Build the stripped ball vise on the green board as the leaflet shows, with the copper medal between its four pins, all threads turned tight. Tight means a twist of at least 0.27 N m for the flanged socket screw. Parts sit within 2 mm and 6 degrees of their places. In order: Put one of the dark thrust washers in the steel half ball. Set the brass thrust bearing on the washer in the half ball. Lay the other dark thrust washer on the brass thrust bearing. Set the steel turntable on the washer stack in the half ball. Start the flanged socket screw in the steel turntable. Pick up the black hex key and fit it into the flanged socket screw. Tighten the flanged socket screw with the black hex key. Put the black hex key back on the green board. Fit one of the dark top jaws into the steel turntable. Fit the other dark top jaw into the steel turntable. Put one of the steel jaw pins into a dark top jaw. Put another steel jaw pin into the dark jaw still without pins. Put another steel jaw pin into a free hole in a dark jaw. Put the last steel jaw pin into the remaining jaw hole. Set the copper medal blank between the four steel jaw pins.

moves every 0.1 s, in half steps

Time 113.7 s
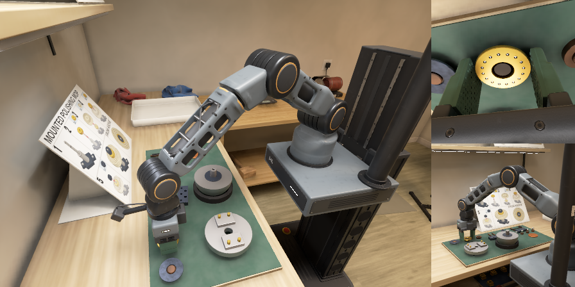C531 R472622340501600500474500596053e532529381

R506478513
R515468529
R530462552
R542462572
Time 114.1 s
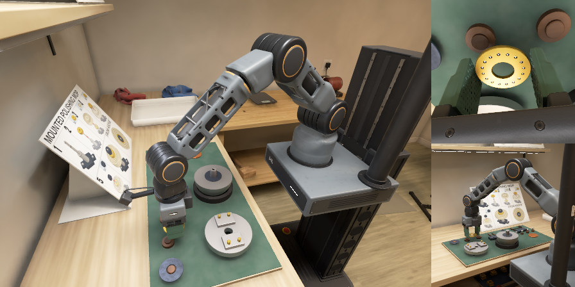C531 R477615348500600500474500596053e535522385

R548462585
R551462590
R551462590
R551462590
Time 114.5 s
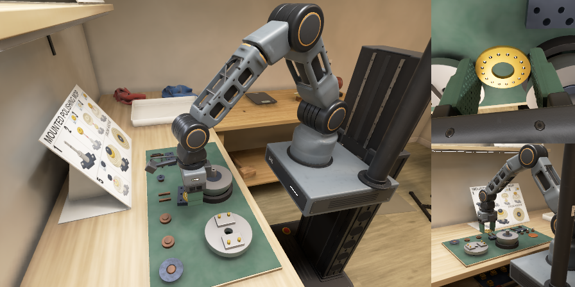C531 R488607367500600500474500596053e545507397

R553462592
R551466592500500500500
R545476579
R536488563
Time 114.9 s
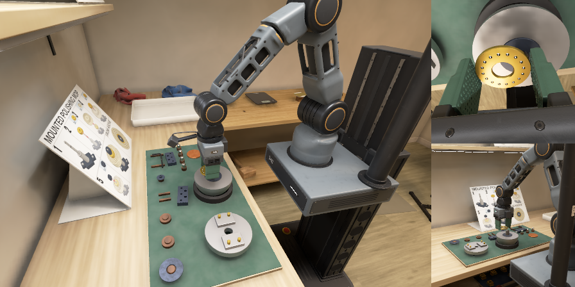C531 R497602383500600499474501596053e557498408

R521502540
R511512520
R503510507
R502504502
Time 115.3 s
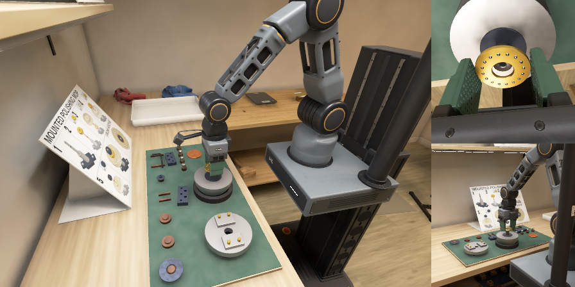C531 R501603389500600500474500596053e559497410

hold
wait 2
R498502500
R498506500500498500500
R498508500
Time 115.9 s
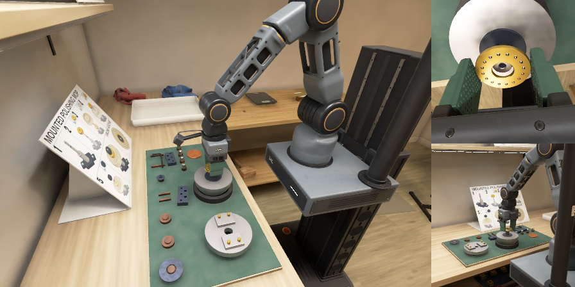C531 R500604389500600500473500596053e559497410

R500508500
R500510500
R500510500
R500512500
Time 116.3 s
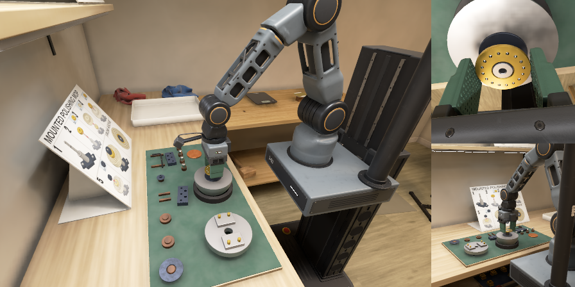C531 R501606389500600500473500596053e557497409

R500510500
R500510500
R500510500
R500510500
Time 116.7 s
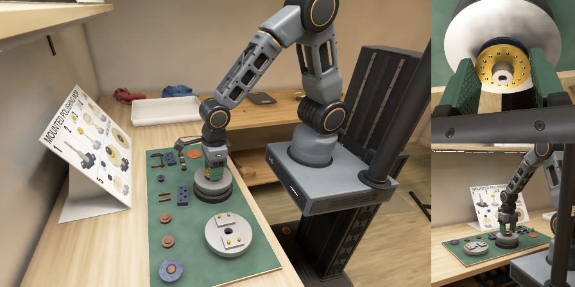C531 R500608389500600500473500596053e556498409

R500510500
R500510500
R500510500
R500506500
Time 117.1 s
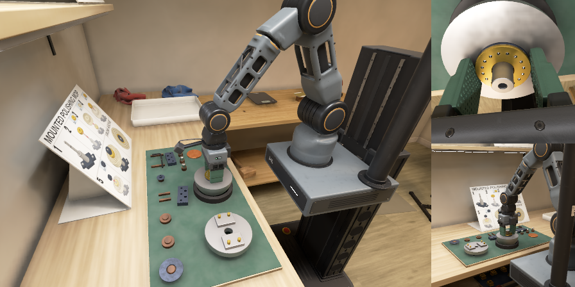C531 R500610389500600500473500596053e554499408

hold
hold
R500502500500500500510
R500502500500500500509
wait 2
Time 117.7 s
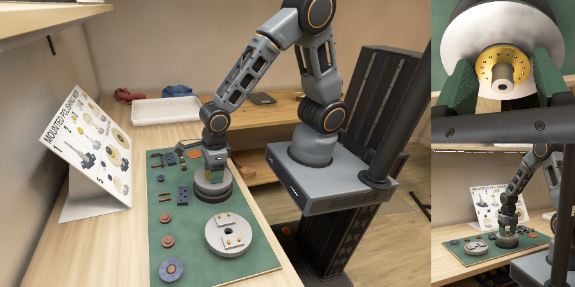C531 R500610389500600500473500596062e554499408

hold
R500498500
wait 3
R500496500
R498488498
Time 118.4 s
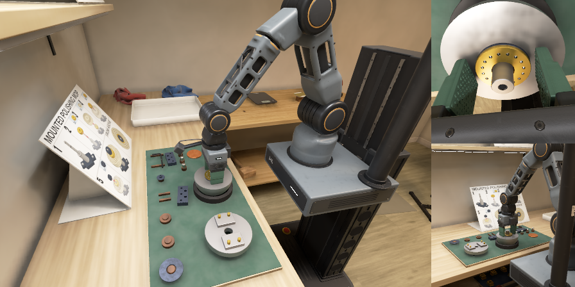C531 R500610389500600500473500596062e555499408

R496468487
R490454474
R484460453
R475478433
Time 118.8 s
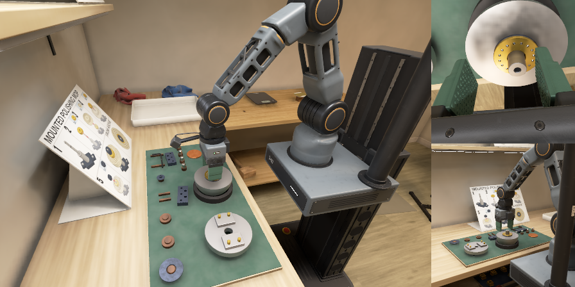C531 R499602383500600500473500596062e557498407

R470502414
R466518401
R463526394
R463528394
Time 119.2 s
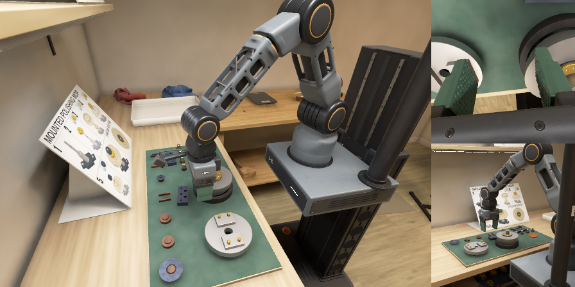C531 R491604363500600500473500596062e549504397

R463528394
R464528392
R464528392
R463528394
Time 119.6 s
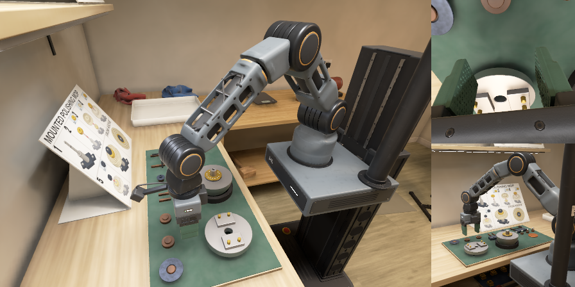C531 R484610340500600500473500596062e541517384

R468526405
R472524418
R483524446
R490524474
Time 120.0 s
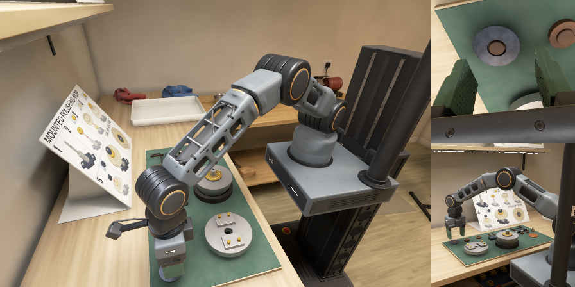C531 R478614323500600500473500596062e536532374

R495516493
hold
hold
hold
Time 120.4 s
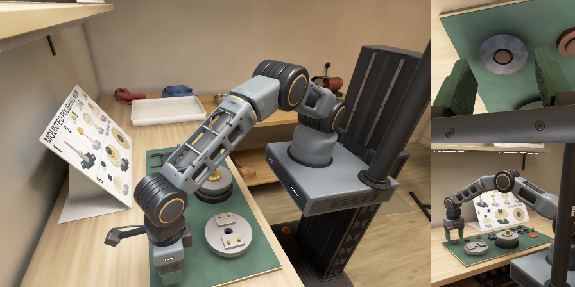C531 R478617321500600500473500596062e535534373

R500510500500502500500
R500520500
R500524500
R500520500
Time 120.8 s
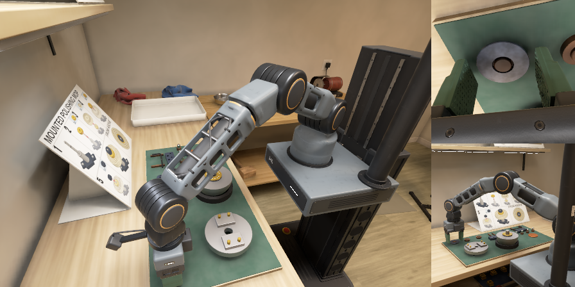C531 R478621321500600500474500596062e534535372

R500512500
hold
hold
R500500502500500498486
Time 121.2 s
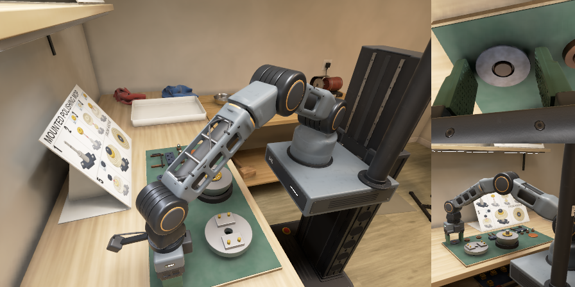C531 R478622321500600500474500596062e534536372

hold
R500500500500500500500
hold
hold
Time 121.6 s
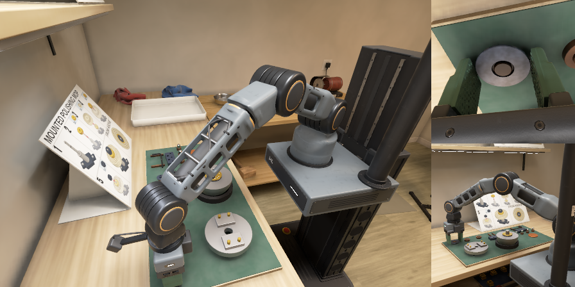C531 R478622321501600500474500596054e534536372

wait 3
R500500500500500500494
hold
hold
R500496500
R501488504
R506478515
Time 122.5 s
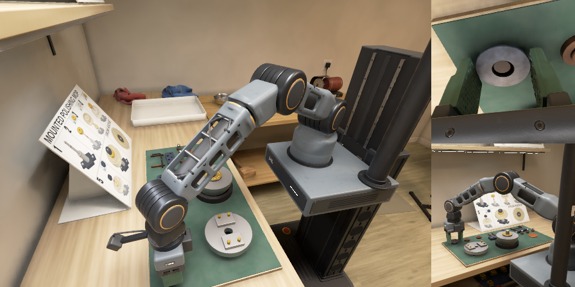C531 R478621322501600500474500596053e534536372

R509470532
R518468558
R528470582
R534470599
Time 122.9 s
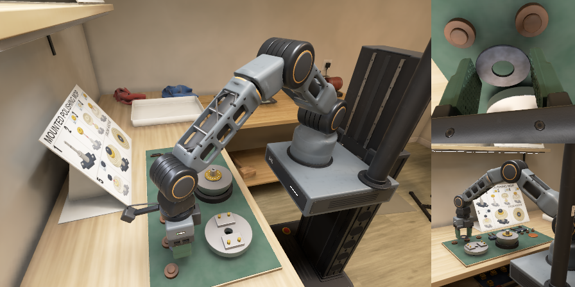C531 R482614336500600500474501596053e538523379

R535468603
R535468605
R537470606
R537470604
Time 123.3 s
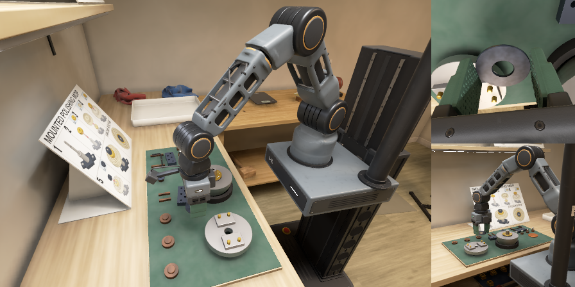C531 R489609356500600499474501596053e545509392

R535470605
R535470605
R533472603
R531478591
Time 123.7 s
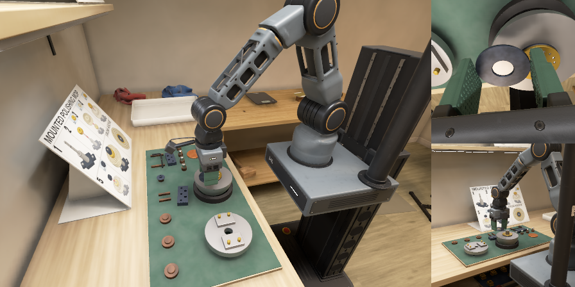C531 R498602380500600499474501596053e555499405

R524486573
R515500545
R506510523
R501510508
